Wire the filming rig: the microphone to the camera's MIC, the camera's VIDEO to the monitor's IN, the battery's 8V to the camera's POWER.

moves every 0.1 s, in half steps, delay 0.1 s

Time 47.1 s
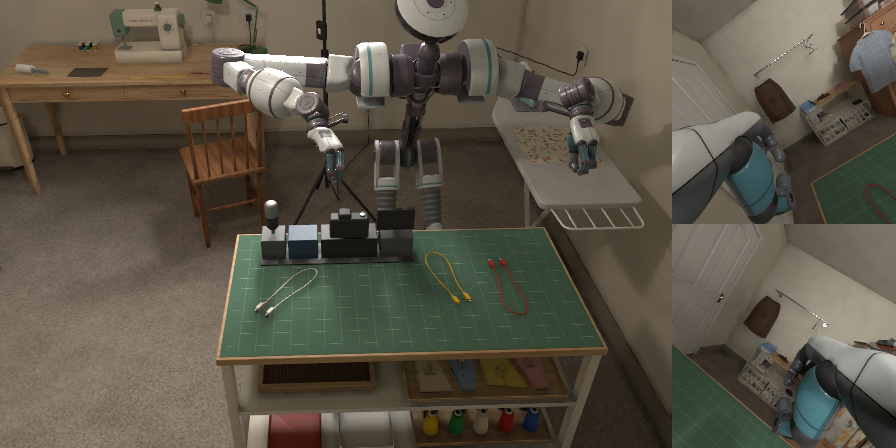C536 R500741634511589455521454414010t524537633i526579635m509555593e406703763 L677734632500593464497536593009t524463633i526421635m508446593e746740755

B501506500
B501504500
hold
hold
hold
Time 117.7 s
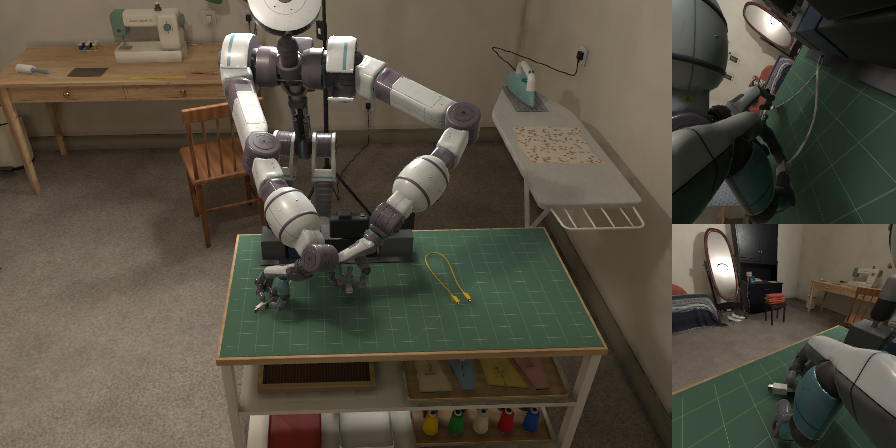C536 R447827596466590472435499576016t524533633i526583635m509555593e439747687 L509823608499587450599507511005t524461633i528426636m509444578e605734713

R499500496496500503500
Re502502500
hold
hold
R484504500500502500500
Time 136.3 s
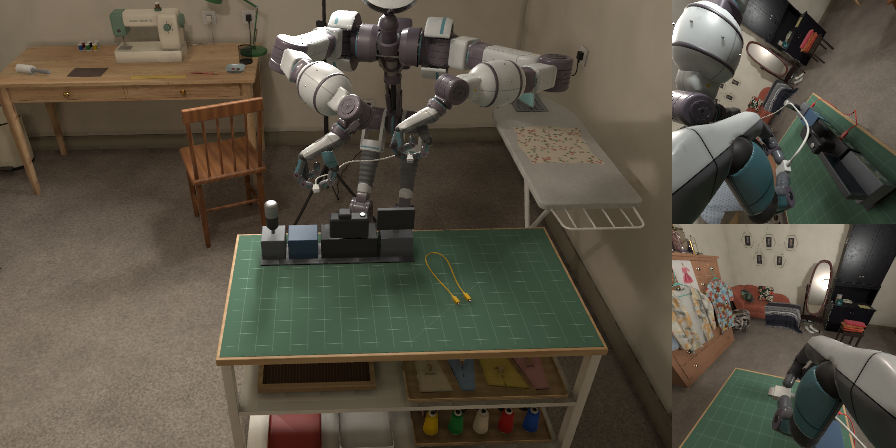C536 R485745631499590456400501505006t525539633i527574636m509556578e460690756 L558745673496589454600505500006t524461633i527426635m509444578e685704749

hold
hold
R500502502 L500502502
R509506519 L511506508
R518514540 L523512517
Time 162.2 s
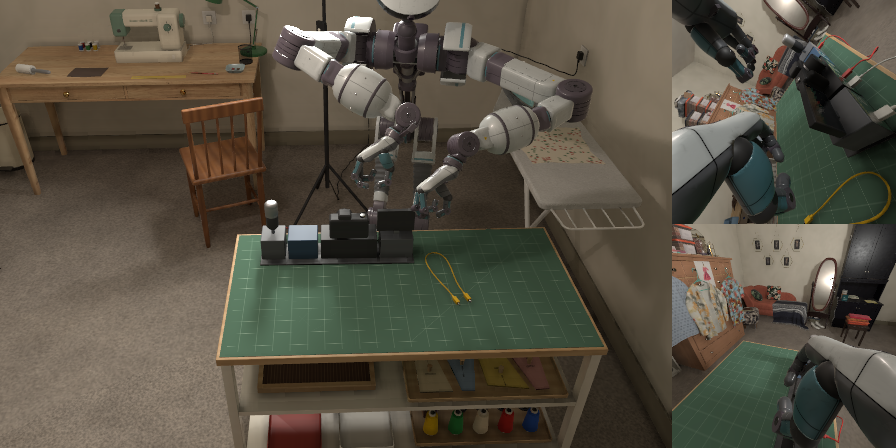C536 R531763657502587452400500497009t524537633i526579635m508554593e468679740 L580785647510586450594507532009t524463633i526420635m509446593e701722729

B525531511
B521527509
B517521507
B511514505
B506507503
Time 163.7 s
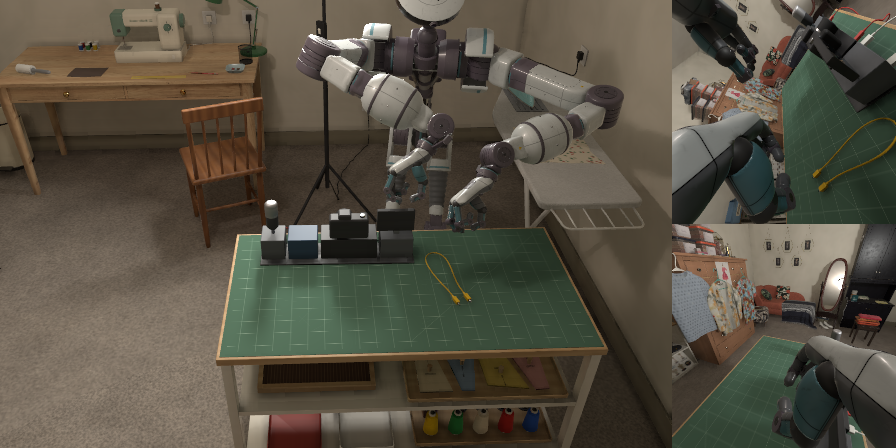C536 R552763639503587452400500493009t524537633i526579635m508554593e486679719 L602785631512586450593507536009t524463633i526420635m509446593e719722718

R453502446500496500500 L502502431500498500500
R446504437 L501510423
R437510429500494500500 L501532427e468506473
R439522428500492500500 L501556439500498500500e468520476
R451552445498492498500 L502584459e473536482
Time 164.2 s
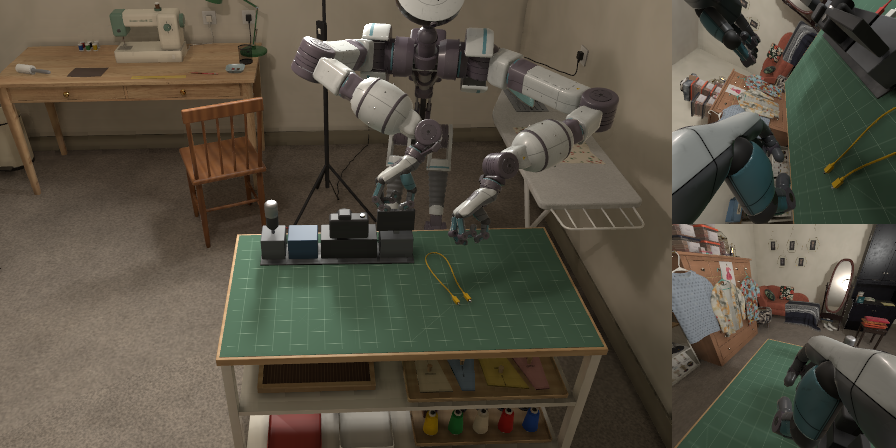C536 R543763628504588452400500490009t524537633i526579635m508554593e482681720 L602786617513586451593507537009t524463633i526420635m509446593e713722712

R468574462498494498500 L501598478498498500500e478546489
R479590479498494500500 L502602490
R487580484 L500586490
R491570491 L501572494
R493556493 L501556496
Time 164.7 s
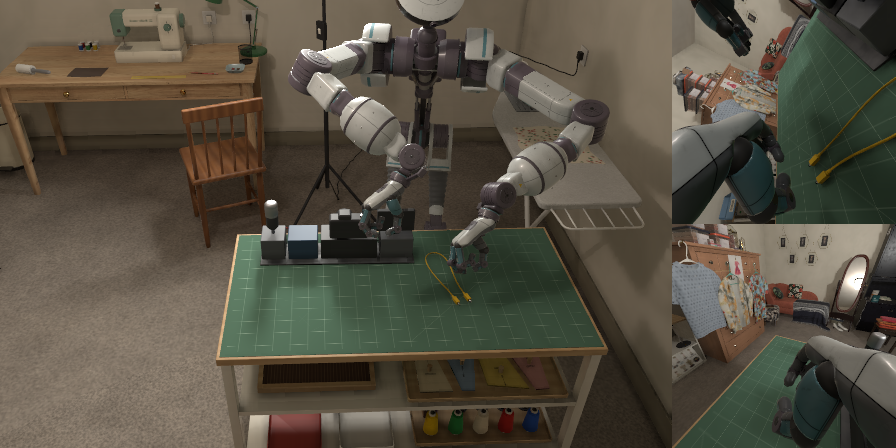C536 R533781616508588452401500484009t524537633i526579635m508554593e479692718 L602809608514586451592507538009t524463633i526420635m509446593e707732709

R495538497 L499536496
R496526499 L500526498
R498514498 L500512498
L500504500
hold
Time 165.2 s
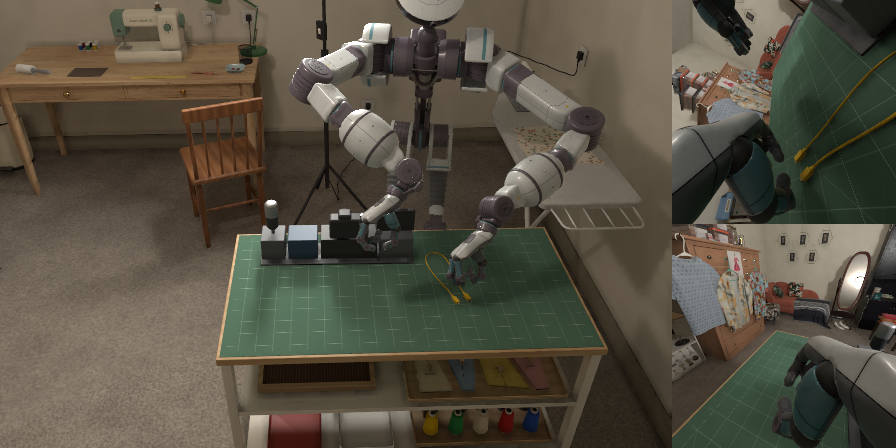C536 R532790615508587452401500484009t524537633i526579635m508554593e480697717 L602819607514586451592507538009t524463633i526420635m509446593e705738709

hold
L504526501500496500500
L507550503500492500500e494530503
L507562503500492500500
L504548499500494500500
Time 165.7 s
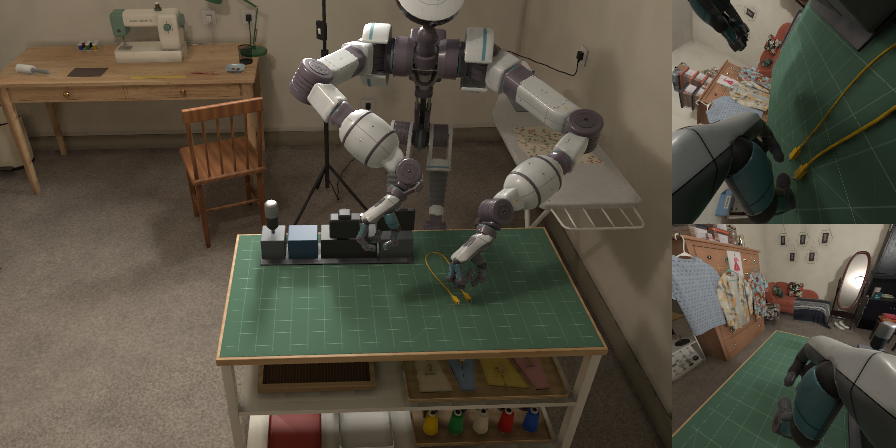C536 R532790615508587452401500484009t524537633i526579635m508554593e480698717 L603824608515586451591507540009t524463633i526420635m509446593e704741709

L502530502500496500500
L505512503500494500500
L509504505500492500500
L511506504500490500500
R500500500 L511510504500488500500
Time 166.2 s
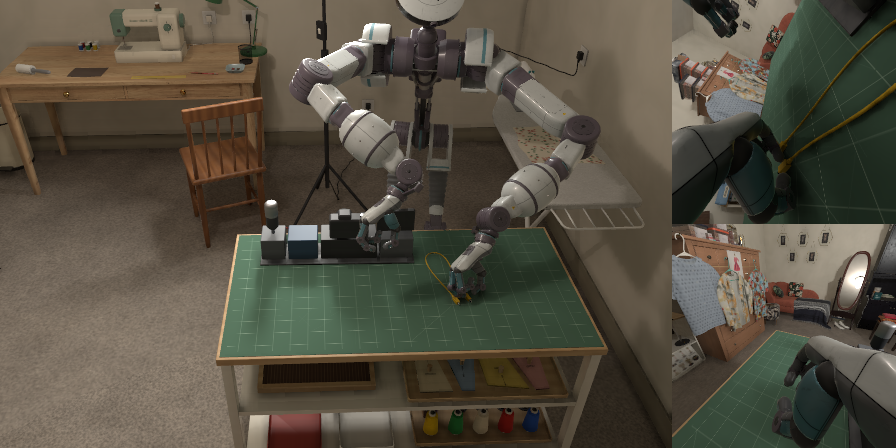C536 R532790615508587452401500484009t524537633i526579635m508554593e480698717 L605830608518586452589507545009t524463633i526420635m509446593e703746710

L510510502498488500500
L507506503498492500500
hold
Lt501501501i500501500
hold
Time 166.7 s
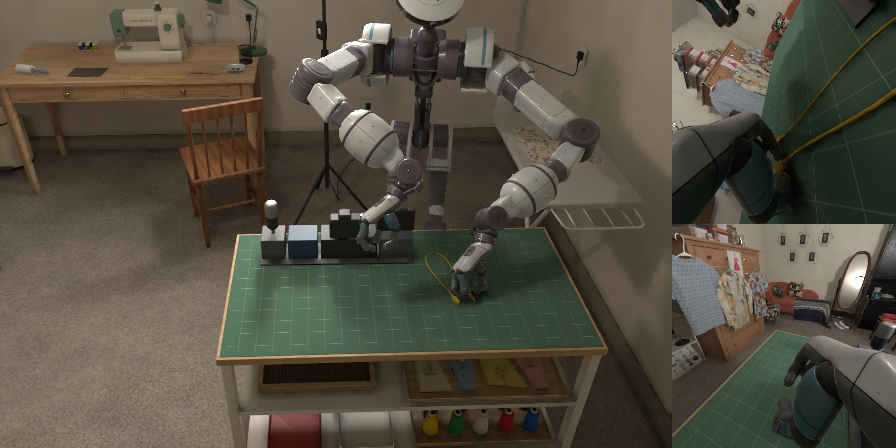C536 R532790615508587452401500484009t524537633i526579635m508554593e480698717 L607832609521586453585508552009t523462633i526420635m509446593e704750712

Lt501500501i500502500
Lt501496501i501505500
hold
Li501505500
L500502498t500497500i500505500
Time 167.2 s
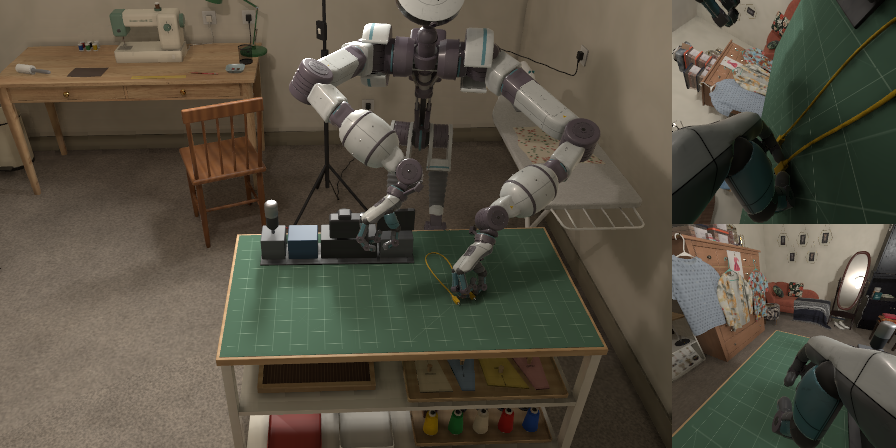C536 R532790615508587452401500484009t524537633i526579635m508554593e480698717 L607832609521586453585508552004t524460633i527424636m509446593e704750712

Li500505500
Lt500501500i500501500
L502502500t502492496i502508496m500500499
Lt503482490i504517490m500501496
Lt504476486i505523485
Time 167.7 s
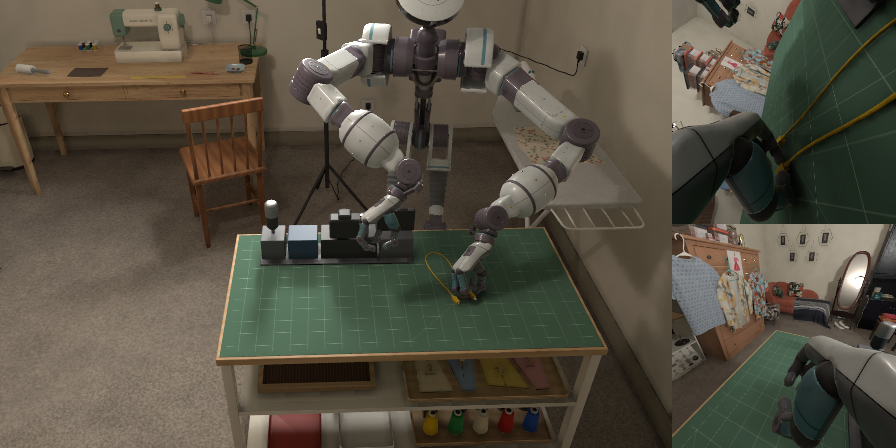C536 R532790615508587452401500484009t524537633i526579635m508554593e480698717 L607832609521586453585508552001t524458634i527428636m509446593e704750712

Lm500500496
Lt504479489i505522486m500500496
Lt504477487i505524484m500500496
Lm500500496
Lm500500496
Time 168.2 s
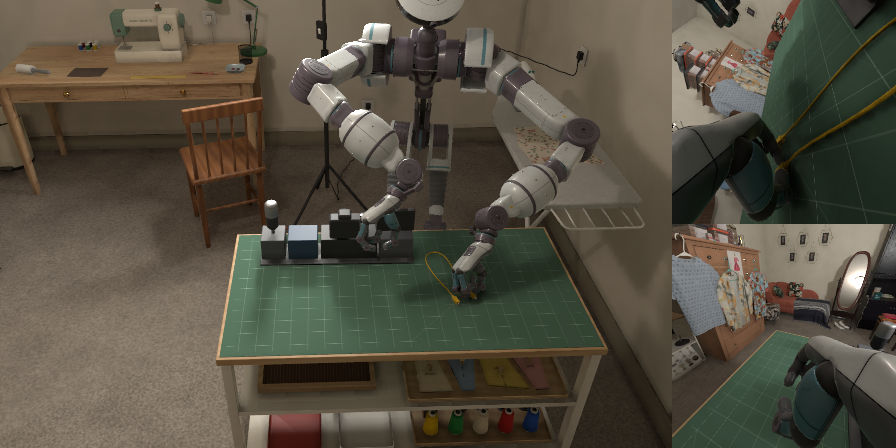C536 R532790615508587452401500484009t524537633i526579635m508554593e480698717 L607832609521586453585508552000t523456632i527429636m509446586e704750712

L502500502m500500496
L511494508
L521488517m500499498
L531484532500494500500t504480490i504521486m500499498
R506500501e506492499 L536486549500486500500t503484492i503518489m500499497
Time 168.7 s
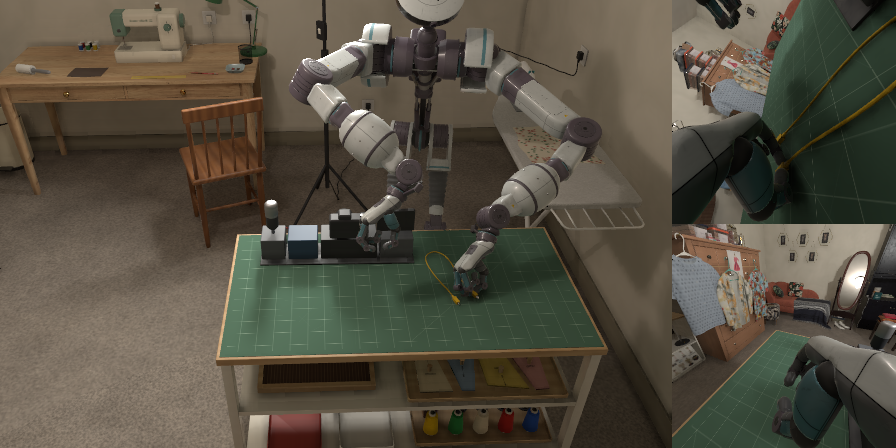C536 R532790615508587452401500484009t524537633i526579635m508554593e480698717 L609831611521586453585508552000t523455632i528429636m509446580e707749714

R533504501500498500500 L542490564502476500500t503488494i502514491m500499497
R565508500 L545490572502468500500m500499498
R587516501 L548492576500464500500t504485493i504517490m500499500e538510539
R593518500 L548492576500462498500t504482491i504519488e534506535
R595520500 L542492577500462498500t504480490i505521486m500500501e527508530
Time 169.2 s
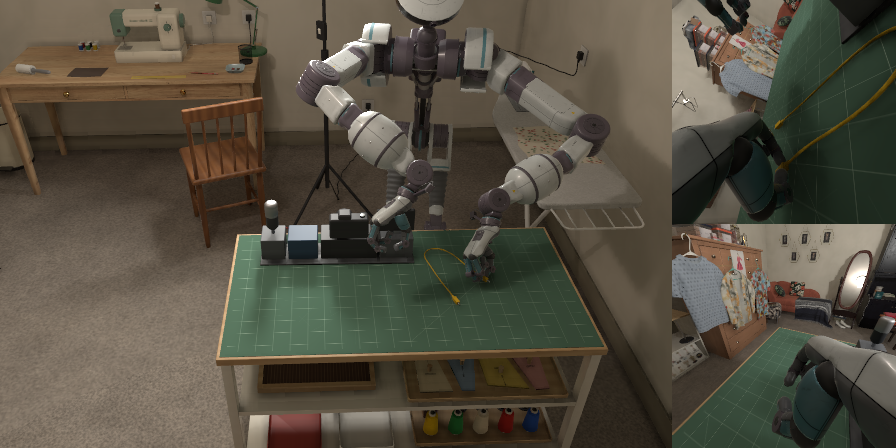C536 R540791615508587452401500483009t524537633i526579635m508554593e487699713 L619828625529586458574507567000t523456632i527429636m509444577e717751724

R593522500500498500500 L532494580502462498500t505478488i506523484e518510524
R591530502 L523498586502462498500t505477487i505524483m500500501e509516517
R589532501 L511496587500462498500e499520508
R587540501 L501498589500460498500e488526500
R581546500 L496500592502460498500e479532493
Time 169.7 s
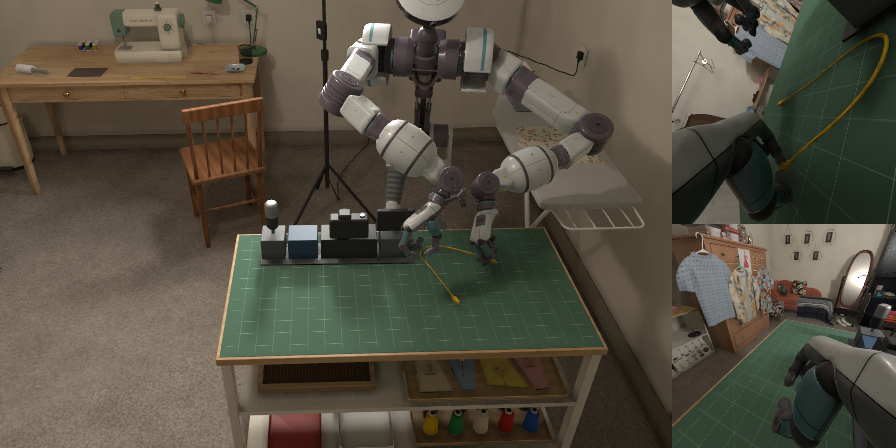C536 R566798615509587452402500482009t524537633i526579635m508554593e506705707 L628826648541586471546508588000t523456632i527429636m509444578e722754730

R573552501500498500500 L493500590502462498500e474534492
R561564501 L493502588502464498500e472536490
R547568501e546558495 L493500564502472498500
R536568501e528578500 L495500537502484498500
R526560500e513582504 L498502514502492498500
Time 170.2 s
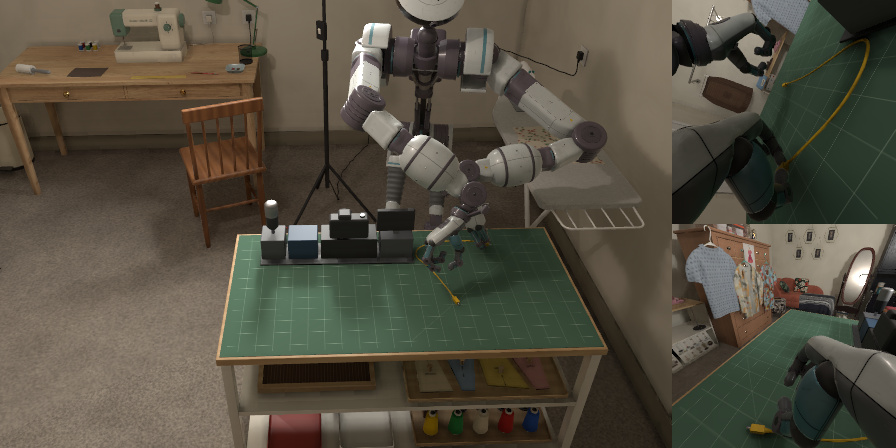C536 R584812615509588453402500481009t524537633i526579635m508554593e522717704 L628826670548586484518508598000t524456632i528429636m509444578e718761729

R520550501e507576507 Lt505478489i505523484
R514536500e503556508 Lt504482491i504520486m500500499
R510524500e503538506 Lt503486493i503516489m500499497
R504514501e499520504 L500500502t504490496i503513492m500499498
Lt503490496i502512492
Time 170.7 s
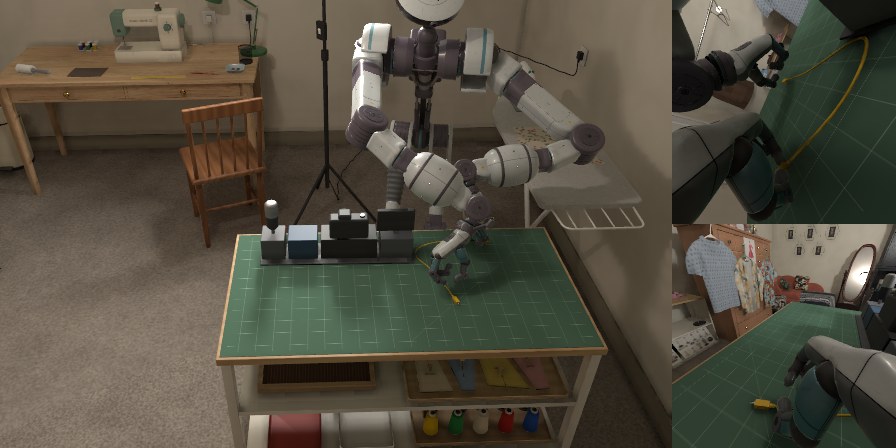C536 R589824615509588453402500481009t524537633i526579635m508554593e525733705 L628826672549586486514507599000t523456632i527429636m509444577e717762729

Lm500501501
hold
hold
hold
R509510478e511532506
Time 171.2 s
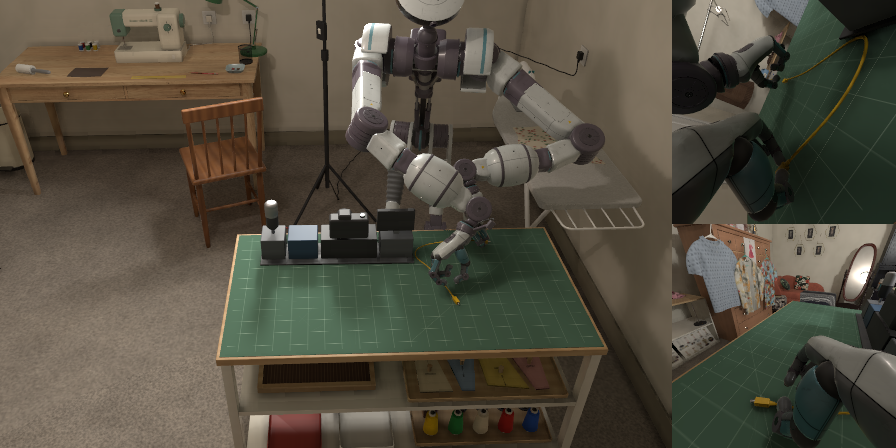C536 R589824615509588453402500481009t524537633i526579635m508554593e525734705 L628826672549586487514507599000t524456633i527429635m509444577e717762729

R516522459e528562512
R519534455500500500500e541572514 Lt502490496m500500501
R514532459e539560514
R510534474e531556516
R504534489e519550515
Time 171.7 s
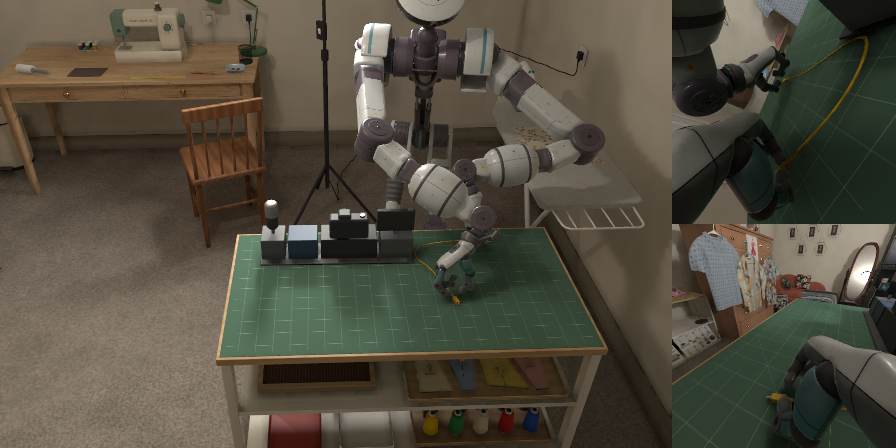C536 R592829607509588453402500481009t524537633i526579635m508554593e532746707 L628826672549586487514507599000t524456633i527429635m509444578e717762729

R502524498e508534511
hold
hold
Rt499500501
Rt499503501i500498500
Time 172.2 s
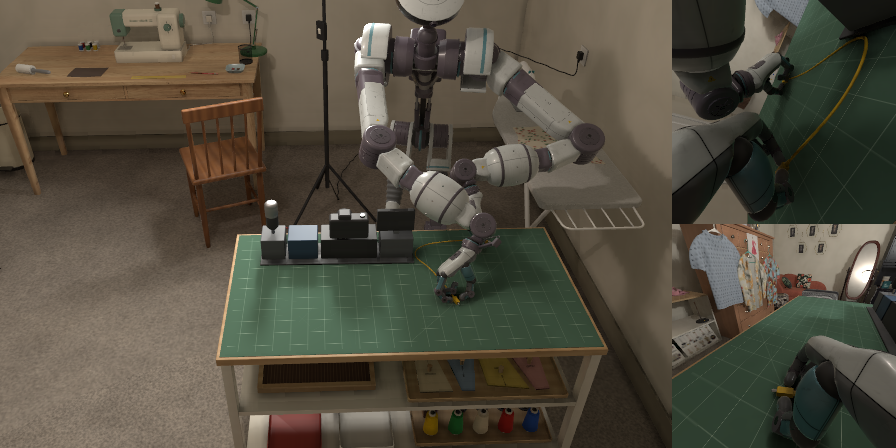C536 R593834606509587452402500481009t525537633i526579635m508554593e535753710 L628826672549586487514507599000t524456633i527429635m509444578e717762729

Rt499506500i500495500
Rt500505500i501495500
Ri501495500
Ri500495500
R498502498t499502500i500495500
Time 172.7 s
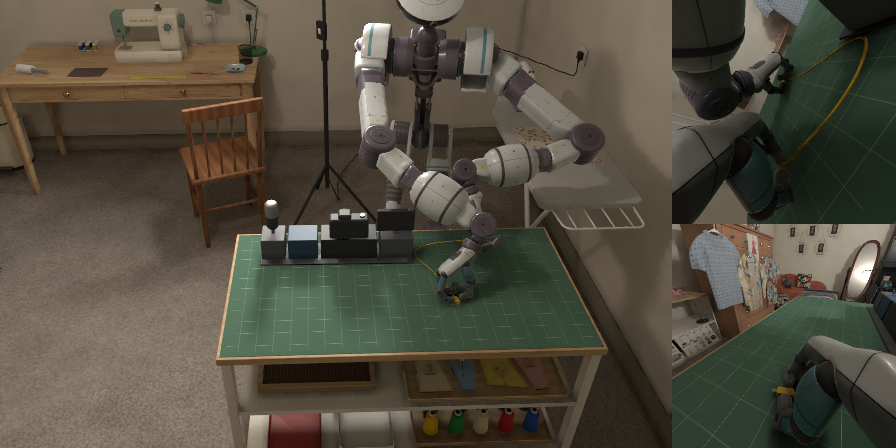C536 R593834606510587452402500481002t525542633i527573635m508554593e535753710 L628826672549586487514507599000t524456633i527429635m509444578e717762729

Rt499498500i500499500
Rt501508496i502492495m500500498
Rt502518491i504484489m500499496
Rt502521489i504481488
Rt502517492i504484490m500500496
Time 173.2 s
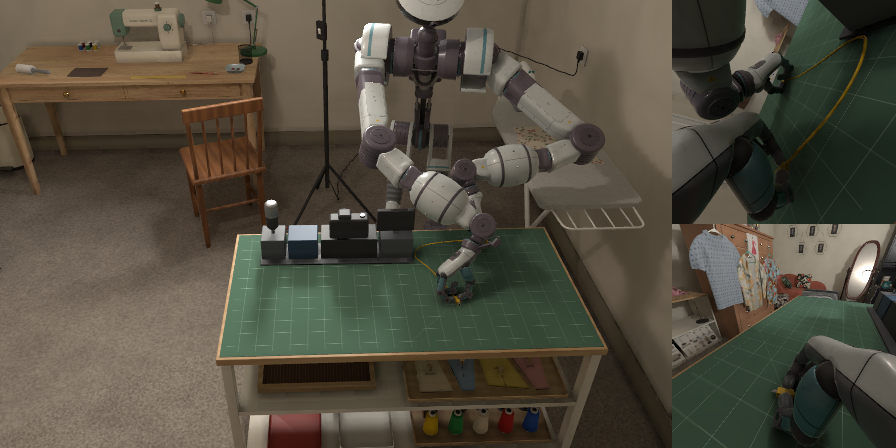C536 R593834606509587452402500481000t525543632i527571635m508554591e534753710 L628826672549586487514507599000t524456633i527429635m509444578e717762729

R500502500t501515493i503485492m501500496
Rt501511495i502489494m501500496
Rm500500496
Rt501513494i503487492m500500496
Rt501516493i503484491m500500496
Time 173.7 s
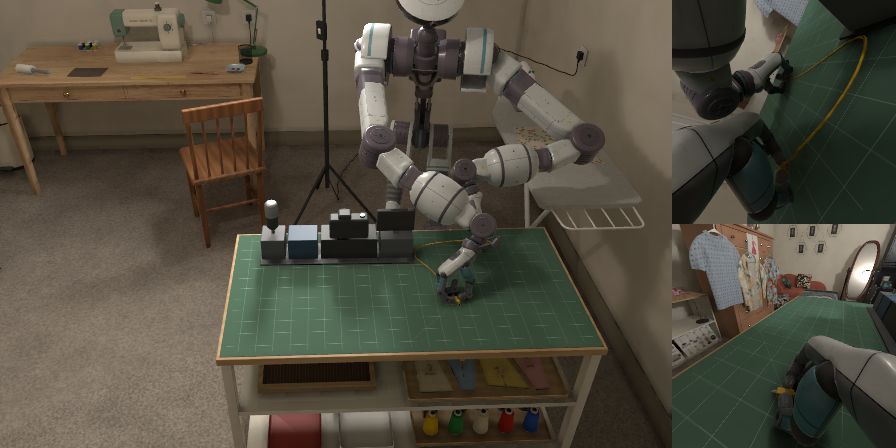C536 R593834606509587452402500481000t525543632i527571635m509553584e535753710 L628826672549586487514507599000t524456633i527429635m509444578e717762729

Rt502518491i504482489m500500497
Rt502520489i502480487m500501498
Rt503522487i502478485m500502498
Rt503524487i505477484
R498500500 L500498500
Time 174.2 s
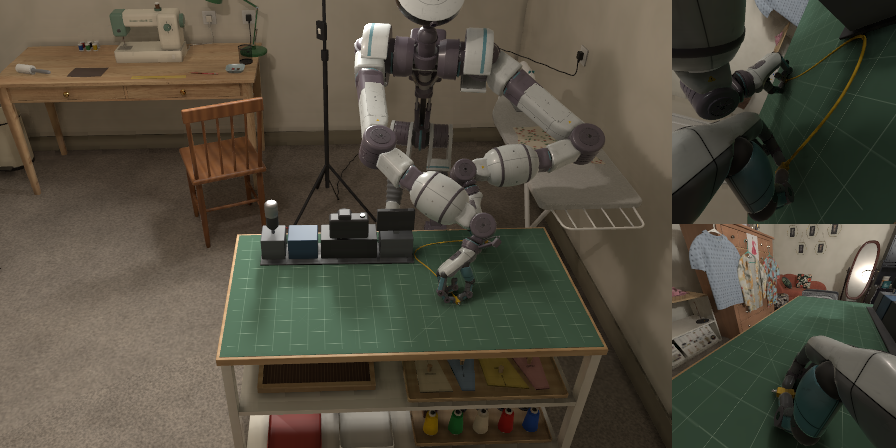C536 R593834606509587452402500481000t524544632i527571636m509555579e535753710 L628826672549586487514507599000t524456633i527429635m509444578e717762729

R494488501 L498488498
R488470504 L493474497
R484446504t504522488i505478485m500501499 L490458498
R479428507t503518491i504481488m500501498 L488446498
R473412508500502500500t503515492i503484490 L485430496502504500500
